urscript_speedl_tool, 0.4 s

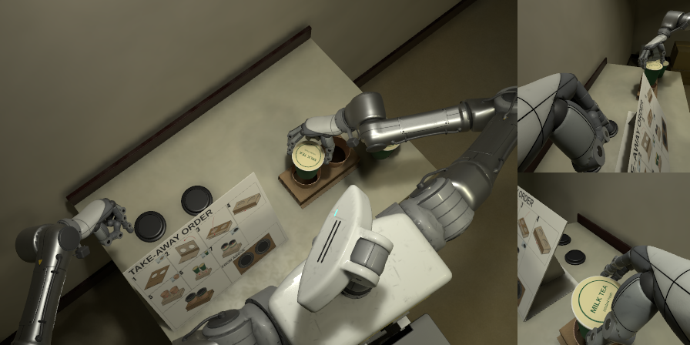R 101 1568 622, -15 91 -38, -92 1 39, 82, tips 11 4 134, 26 103 136, 7 100 136, -11 47 60. L -342 1411 376, 49 86 -13, -26 0 -96, 0, tips 22 -47 87, 19 -51 134, 6 -47 80, -11 -43 71. Base. Camera 1785, -2 94 34, 100 2 0

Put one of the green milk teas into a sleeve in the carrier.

speedl(in_tool([-0.017, 0.000, 0.032, 0.00, 0.00, 0.00]), a=5) # right
rq_move(91) # right
set_thumb([0.000, 0.000, 0.000]) # right
set_index([0.000, 0.000, 0.000]) # right
set_middle([0.000, 0.000, 0.000]) # right
set_ring([0.000, 0.000, 0.000]) # right
speedl(in_tool([0.000, 0.000, 0.000, 0.00, 0.00, 0.00]), a=5) # left
rq_move(255) # left
set_thumb([0.000, 0.000, 0.000]) # left
set_index([0.000, 0.000, 0.000]) # left
set_middle([0.000, 0.000, 0.000]) # left
set_ring([0.000, 0.000, 0.000]) # left
set_base([0.000, 0.000, 0.000])
